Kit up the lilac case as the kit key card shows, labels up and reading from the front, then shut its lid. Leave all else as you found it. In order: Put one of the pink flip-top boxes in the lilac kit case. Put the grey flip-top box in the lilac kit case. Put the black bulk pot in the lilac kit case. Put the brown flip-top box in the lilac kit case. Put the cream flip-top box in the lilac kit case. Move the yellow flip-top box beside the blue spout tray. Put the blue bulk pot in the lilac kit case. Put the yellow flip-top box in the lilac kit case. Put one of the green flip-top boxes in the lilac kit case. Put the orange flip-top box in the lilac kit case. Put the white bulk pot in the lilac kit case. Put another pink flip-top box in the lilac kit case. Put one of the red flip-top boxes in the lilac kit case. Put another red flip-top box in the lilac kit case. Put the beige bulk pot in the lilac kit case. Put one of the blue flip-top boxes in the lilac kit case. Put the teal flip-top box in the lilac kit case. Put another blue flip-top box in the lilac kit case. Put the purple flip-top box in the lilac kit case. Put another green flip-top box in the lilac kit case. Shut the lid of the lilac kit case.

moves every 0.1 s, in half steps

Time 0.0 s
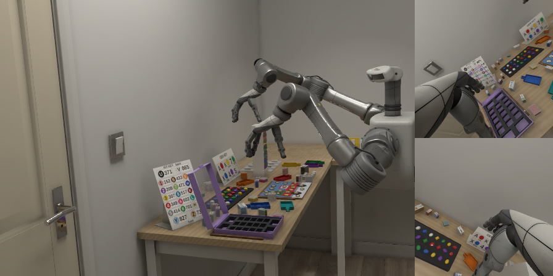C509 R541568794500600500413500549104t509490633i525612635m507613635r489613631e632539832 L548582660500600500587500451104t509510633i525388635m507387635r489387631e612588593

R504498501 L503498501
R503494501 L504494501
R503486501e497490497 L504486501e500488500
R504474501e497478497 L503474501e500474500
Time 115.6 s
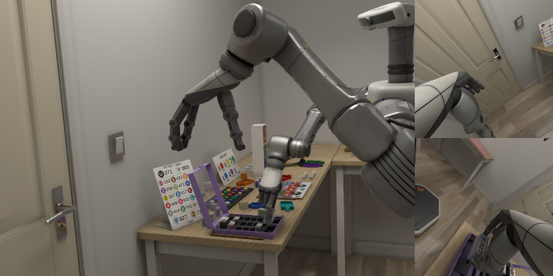C509 R547630646488598515460509409033t513516634i517582635m507548568r489547560e620542715 L500538475500600500593500463104t509510633i525388635m507387635r489387631e572544417

R503514503t500517497
R505522503t500517498
R504524501t500516498
R503520501t500516498
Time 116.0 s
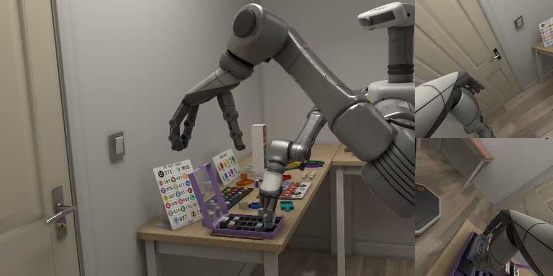C509 R547635646488598514460509409033t513516634i517582635m507548568r489547560e620545715 L500538475500600500593500463104t509510633i525388635m507387635r489387631e572544417

R501514502t500517497
R501512502t500517497
R502508499t500517497
R505504496t500516498
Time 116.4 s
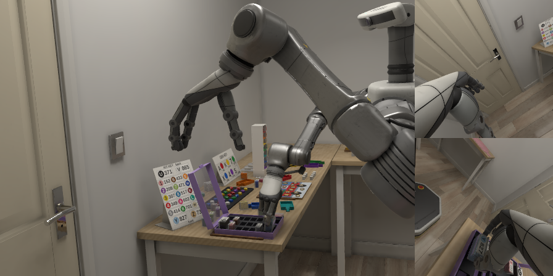C509 R547637646488598515460509409033t513517634i517582635m507548568r489547560e620547715 L500538475500600500593500463104t509510633i525388635m507387635r489387631e572544417

R506500494t500516498
R504500494t500516498
R501502497497500497500t500517498
R499506504491500492500t500517498
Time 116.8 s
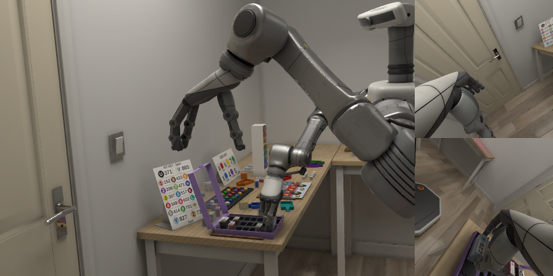C509 R548638645488598514460509409033t513516634i517582635m507548568r489547560e619547715 L500538475500600500593500463104t509510633i525388635m507387635r489387631e572544417

R496510508486498490500t501517498i501486498
R493512511483498487500t501517498
R494512513483500487500t501517498
R495508510488502489500t501517497
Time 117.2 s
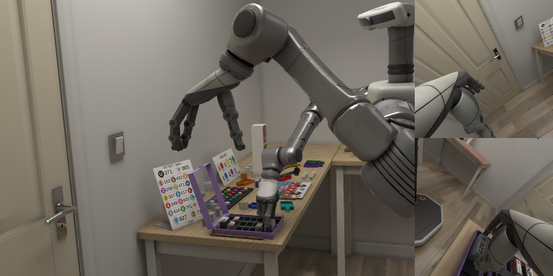C509 R546641647497600502461501408033t513517634i516583636m507548568r489547560e614542714 L500538475500600500593500463104t509510633i525388635m507387635r489387631e572544417

Rt501516497i502484497
R503498501499500498500t501516497
Rt500516498
Rt500516498
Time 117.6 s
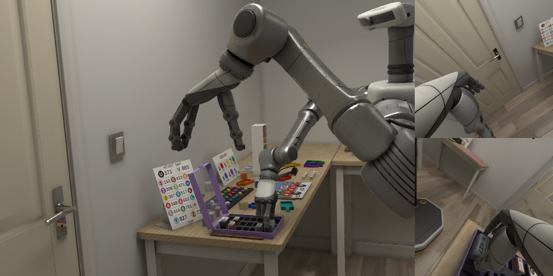C509 R546641647500600500460500408032t513517634i517583635m507548568r489547560e613541713 L500538475500600500593500463104t509510633i525388635m507387635r489387631e572544417

Rt500508499i500492499
R503498501t500500499i499500500
R503496501t500499500i500501500
hold
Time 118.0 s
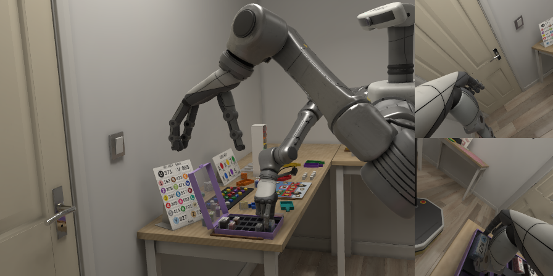C509 R546641647500600500460500408034t513516634i516584636m507548568r489547560e613541713 L500538475500600500593500463104t509510633i525388635m507387635r489387631e572544417

Rt500499500i501500500
R502498499i500501500
R502494499t499496500i500504500
R502486499t499497500
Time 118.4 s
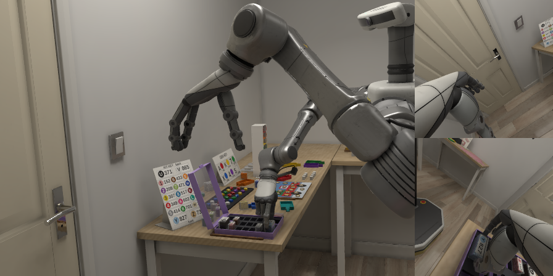C509 R546640647500600500460500408037t513514634i517586636m507548568r489547560e613541713 L500538475500600500593500463104t509510633i525388635m507387635r489387631e572544417

R504474501t500498500m500499502r500499502e500480500 Le496498501
R503462501t500501500m500499506r500497506
R494460508501496496500m500498508r500497507
R480464517499488485500m500499508r500498507
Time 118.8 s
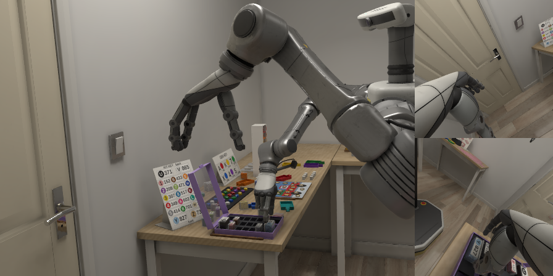C509 R546634648501600500461501408039t512513634i517588636m507547573r489544565e613536714 L500538475500600500593500463104t509510633i525388635m507387635r489387631e571544417

R478472516497486484500m500500506r500499505
R487484506497490490500r500500504
Rm500501502
Rr500500501
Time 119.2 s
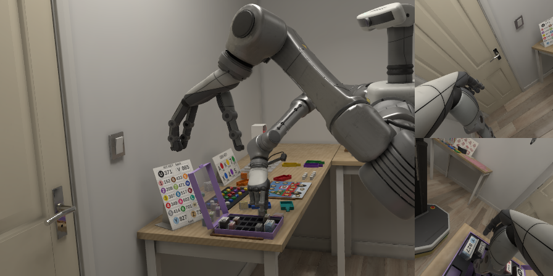C509 R543630650508600499468502405038t512513634i517588636m507547579r489544570e609535712 L499539475500600500593500463104t509510633i525388635m507387635r489387631e571544418

hold
hold
hold
B503493500
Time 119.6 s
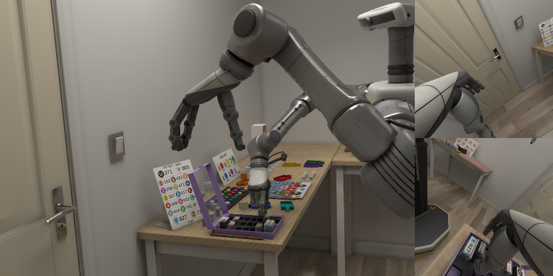C509 R543630650508600499468502405039t512513634i517588636m507547580r489544571e609535712 L500538475500600500593500463104t509510633i525388635m507387635r489387631e571544417

B508482500
B514469500
B519459499
B523450499
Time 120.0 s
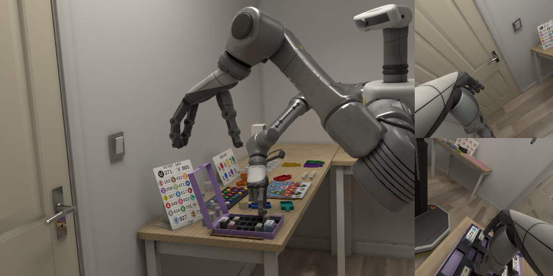C509 R542630662508600500468502405039t512513634i517589636m507547580r489544571e609535725 L499538487500600500593500463104t509510633i525388635m507387635r489387631e570543430

B525445499
B525443499
B524445499
B523449500
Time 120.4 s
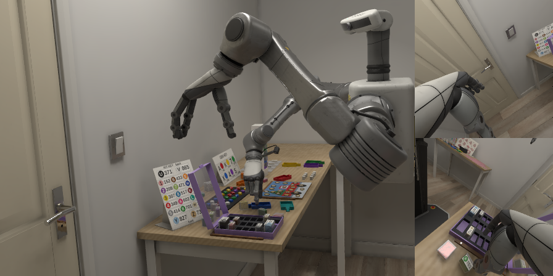C509 R541630689508600499468502405039t512513634i517589636m507547580r489544571e608535751 L498538515500600500593500463104t509510633i525388635m507387635r489387631e569544457

B519457500
B515467499
B509480499
B504492500
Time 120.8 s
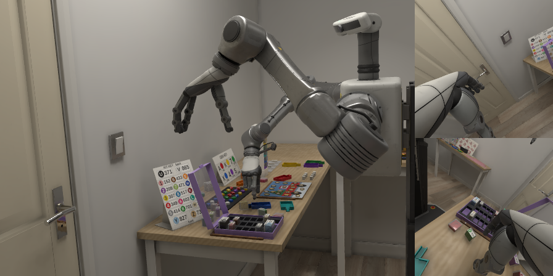C509 R541631706508600498467501405039t512513634i517589636m507547580r489544571e608534767 L497538532500600499593500462104t509510633i525388635m507387635r489387631e568544473

hold
hold
hold
hold
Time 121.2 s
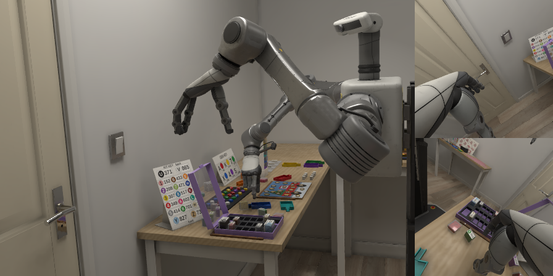C509 R541630705508600499468502405039t512513634i517589636m507547580r489544571e607535767 L497539530500600500593500463104t509510633i525388635m507387635r489387631e568544473

hold
hold
hold
R500498500500498500500t500498500
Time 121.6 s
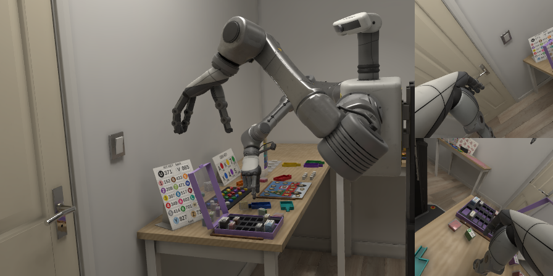C509 R541630706508600499468502405039t512513634i517589636m507547580r489544571e607535768 L497538531500600500593500463104t509510633i525388635m507387635r489387631e568544473

R487504511499492492500t500502500i499496500
R470510523496482482500t501505500i500493500
R451514531496474474500t502509500i500490500
R442516534494468470500t501509500i500489500
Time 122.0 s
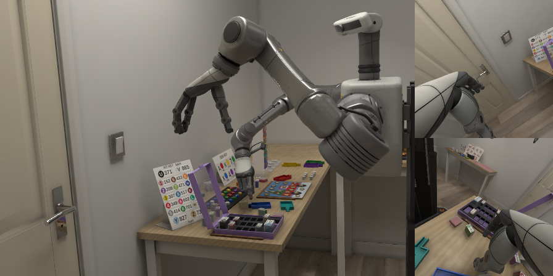C509 R535632710520598499479503402031t513517634i516582636m507547580r489543571e598540764 L497538531500600500593500463104t509510633i525388635m507387635r489387631e568544473

R440514535496464470500t501508501i500495500
R444514533500464468500t499497500e380546417
R455512530503468472500t500502500i501493499m500500499r500500499
R468510525505474475500t500501500i500498500m500500501r500500501
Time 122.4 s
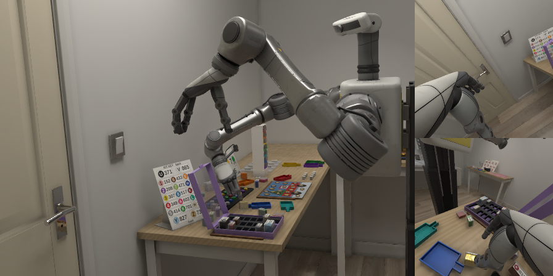C509 R524635717540591503505502400025t514521634i517576636m507547580r489543571e575550749 L497538531500600500593500463104t509510633i525388635m507387635r489387631e568544473

R483514518505480482500t501505500m500500501
R494516513504486488500t500502500i499500500m500500501r500500501
R501512508504492492500t500507499i500493499m500500499r500500498
Rt500501500i499500500m499500500r500500499
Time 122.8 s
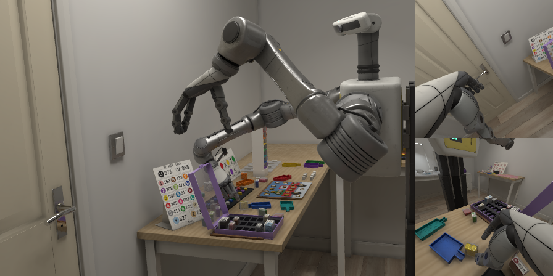C509 R522638719549587509515502401020t514525634i516574635m507547580r489543572e567556739 L497538531500600500593500463104t509510633i525388635m507387635r489387631e568544473

Rt500501500i500502500m500500501
Rm500500501r500500501
R504500501
R515510501
